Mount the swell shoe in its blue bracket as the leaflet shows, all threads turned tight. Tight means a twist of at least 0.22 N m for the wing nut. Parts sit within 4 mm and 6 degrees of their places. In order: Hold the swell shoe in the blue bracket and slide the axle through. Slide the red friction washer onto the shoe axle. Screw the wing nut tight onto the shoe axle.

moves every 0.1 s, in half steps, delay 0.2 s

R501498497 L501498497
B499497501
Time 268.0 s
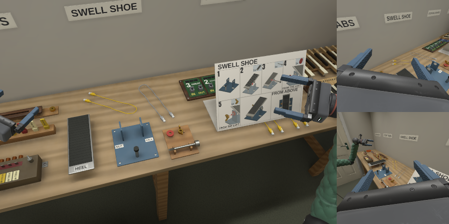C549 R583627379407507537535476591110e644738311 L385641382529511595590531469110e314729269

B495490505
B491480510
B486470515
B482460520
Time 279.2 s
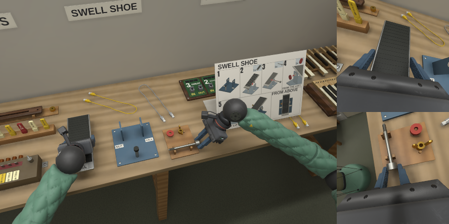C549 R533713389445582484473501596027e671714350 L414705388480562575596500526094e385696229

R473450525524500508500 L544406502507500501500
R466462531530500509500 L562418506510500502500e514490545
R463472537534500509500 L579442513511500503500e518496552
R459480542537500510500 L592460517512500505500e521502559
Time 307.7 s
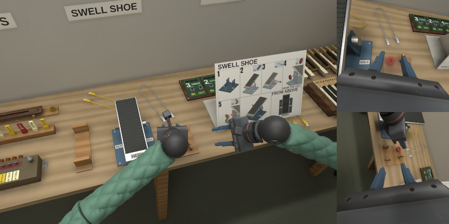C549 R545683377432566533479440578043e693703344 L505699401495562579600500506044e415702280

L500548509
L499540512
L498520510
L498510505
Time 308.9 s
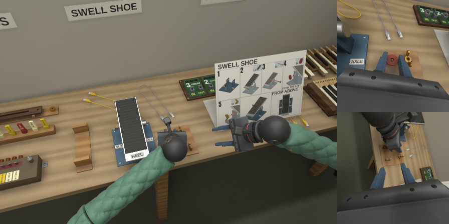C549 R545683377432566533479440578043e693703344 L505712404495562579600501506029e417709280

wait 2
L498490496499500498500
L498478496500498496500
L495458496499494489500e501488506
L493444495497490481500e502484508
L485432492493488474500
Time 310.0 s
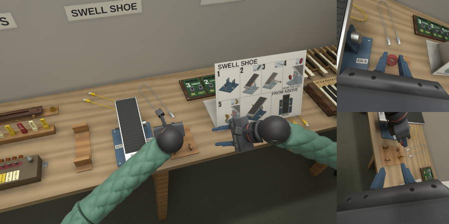C549 R545683377432566533479440578043e693703344 L502698403500565576597483515029e416705280

L450444486493484465500
L445452486491484466500
L439458487491484466500
L434464487491484466500
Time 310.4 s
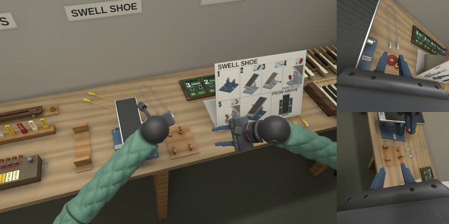C549 R545683377432566533479440578043e693703344 L494687401507569572588461528029e414704278

L434470487494484467500
L431474484493482465500
L432482486491482466500
L430486487492484468500
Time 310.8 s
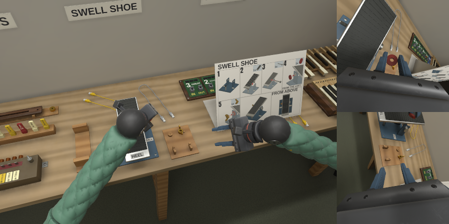C549 R545683377432566533479440578043e693703344 L481679399516570570572444540029e410706273

L428494488492484468500
L428498488493484465500
L429504489493482465500
L432512490493482465500
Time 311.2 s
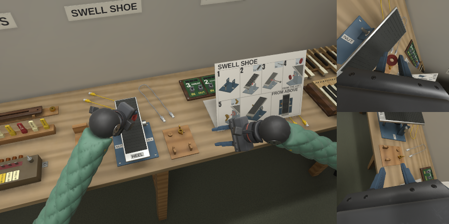C549 R545683377432566533479440578043e693703344 L467677396524569568552431551029e406709266

L435520493491484466500
L439528496492484468500
L445538499492484468500
L456550502493482465500
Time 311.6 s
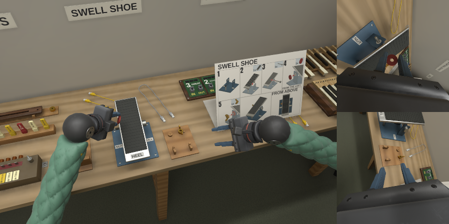C549 R545683377432566533479440578043e693703344 L452680395533565568526424560029e403714258

L470556507493484465500
L486564512492484468500
L500566513494486471500
L509556513495488478500
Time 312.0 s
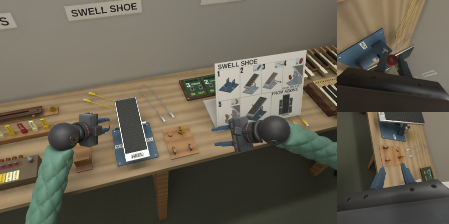C549 R545683377432566533479440578043e693703344 L443690396540560569500424566029e403723252

L510538511497492486500
L507516505
hold
L503496496500500500500
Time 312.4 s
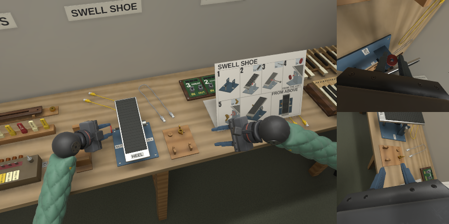C549 R545683377432566533479440578043e693703344 L443702399544556570483428568029e405731250

hold
hold
hold
hold
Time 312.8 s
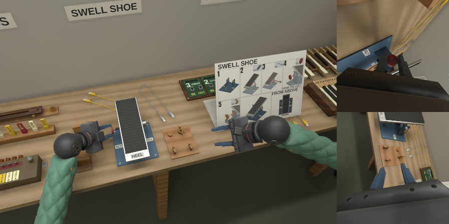C549 R545683377432566533479440578043e693703344 L443703399544556570482429568029e406731249

hold
L504494498
L504494500
hold
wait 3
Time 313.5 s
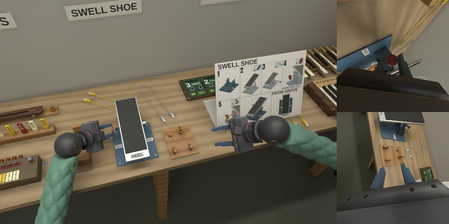C549 R545683377432566533479440578043e693703344 L444702399544556570482429568029e406731250

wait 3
L504498498
L509498500
L514496502
L518496504
L522496504
L522496504
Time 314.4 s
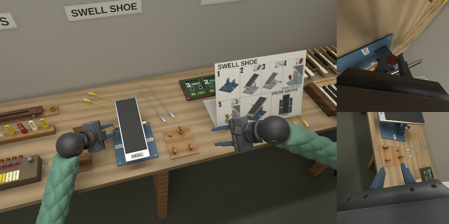C549 R545683377432566533479440578043e693703344 L446702399544556570482429568029e406731250

L522496502
L514498502
L509498500
hold
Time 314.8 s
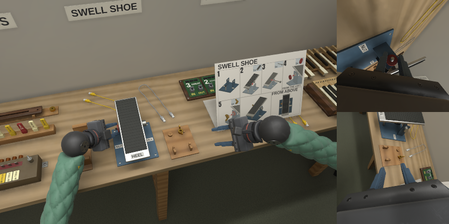C549 R545683377432566533479440578043e693703344 L450702400544556570482429568029e407732252

L502496499
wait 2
R516492496 L501496497500502500514
R533488494
R561482491502500499500 L495494494
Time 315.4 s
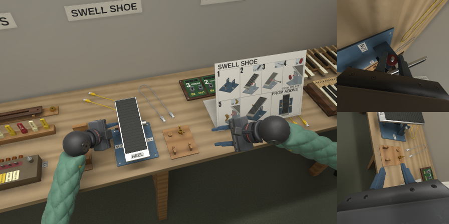C549 R545683377432566533479440578043e693703344 L450702401544556570482429568029e408732253

R578480489 L487488489501500502500
R571480490 L477470478501500506500
R547488491499500498500 L476452472500502513486
R521494496 L487436471500506522500
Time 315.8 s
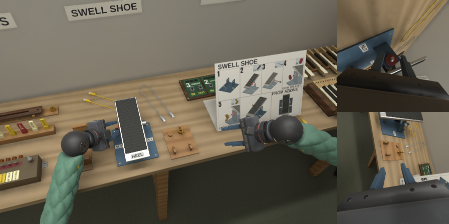C549 R555680376433566533479440577043e703701338 L449702400545556570483429568043e407731252

L505428475500510530500
L530432480501510536500
R501498497 L545440483501510538500
L559450487501510538500
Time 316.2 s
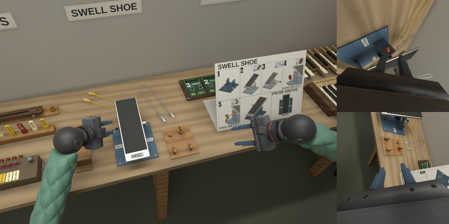C549 R561679375433567533479440577043e708699335 L447690394539562568496427568029e403723252

L568458492501512538500
L575470497500512538500
L577478501500512538500
L576486503501510538500
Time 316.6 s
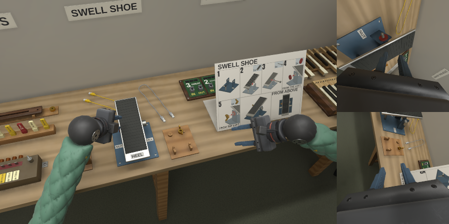C549 R562679375433567533479440577043e708699335 L458680392526570567520428567029e403712259

L579492504502510539500
L577500505502510539500
L576504508501512538500
L575512510500512538500
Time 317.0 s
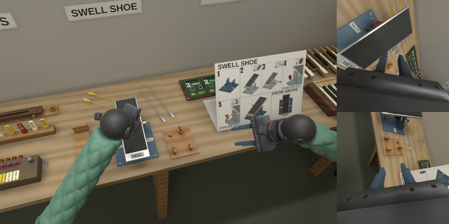C549 R562679375433567533479440577043e708699335 L474678393511575566544437564029e407704270

L574516511500510538500
L572520512501510538500
L570524513501510538500
L568530514501512538500
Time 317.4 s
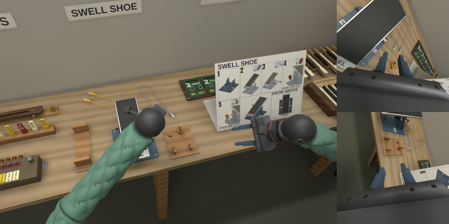C549 R562679375433567533479440577043e708699335 L489680396496575566564452560029e414698280

L564534514501512536500
L560540516501510538500
L557544518501510538500
L553546520501510538500
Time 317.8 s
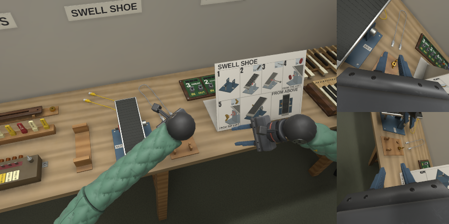C549 R562679375433567533479440577043e708699335 L503687399481572567579471554029e422694290

L545544517500510534500e541486535
L535538511500508527500e533482528
L519522506502506517500e517480516
L508510503e512490510
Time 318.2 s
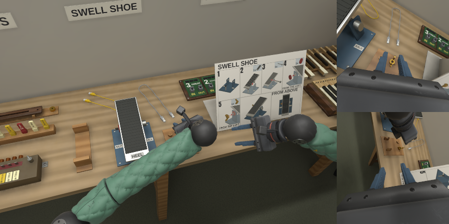C549 R562679375433567533479440577043e708699335 L515697404467565569588493548029e431691297

hold
L499498498500500500500
hold
hold
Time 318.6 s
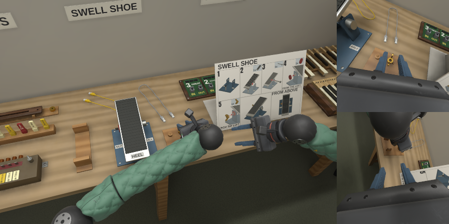C549 R562679375433567533479440577043e708699335 L517700405464561570589500545029e432688299

hold
hold
L498496496
hold
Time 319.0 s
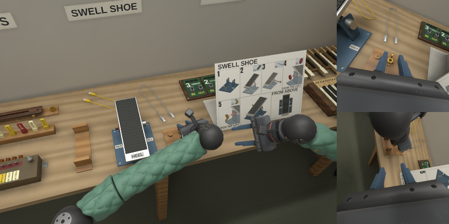C549 R562679375433567533479440577043e708699335 L517700405464561570589500545029e432688299

L495496496
hold
hold
hold
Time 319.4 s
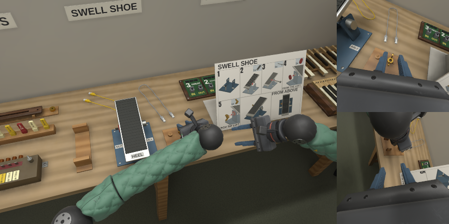C549 R562679375433567533479440577043e708699335 L517700405464561570589500545029e432688299

hold
hold
hold
hold
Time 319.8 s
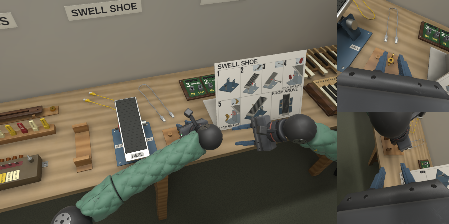C549 R562679375433567533479440577043e708699335 L517700405464561570589500545029e432688299

hold
hold
hold
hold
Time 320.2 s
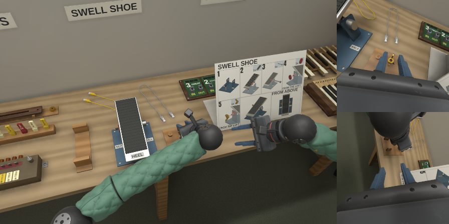C549 R562679375433567533479440577043e708699335 L517700405464561570589500545029e432688299

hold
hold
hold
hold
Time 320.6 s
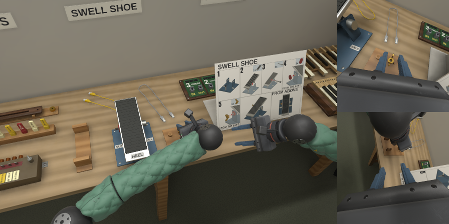C549 R562679375433567533479440577043e708699335 L517700405464561570589500545029e432688299

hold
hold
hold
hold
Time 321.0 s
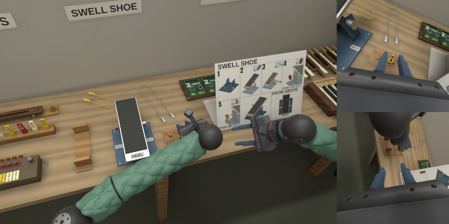C549 R562679375433567533479440577043e708699335 L517700405464561570589500545029e432688299

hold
L499506498
L500518500
L499538503
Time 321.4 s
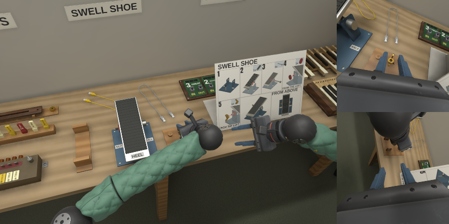C549 R562679375433567533479440577043e708699335 L517700405464561570589500545029e432688299

L496548505
L493548508499500498500
L492538511
L496520509
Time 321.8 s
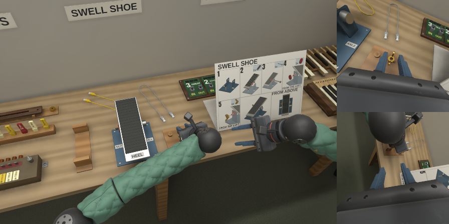C549 R562679375433567533479440577043e708699335 L517707406464561570589500545029e432691298

L497510504
L498500501
hold
hold
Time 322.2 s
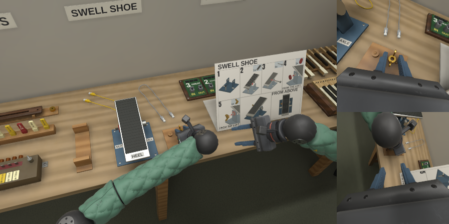C549 R562679375433567533479440577043e708699335 L516713408465562570589500545029e432694298

L498496496500500500471
hold
hold
L499498498
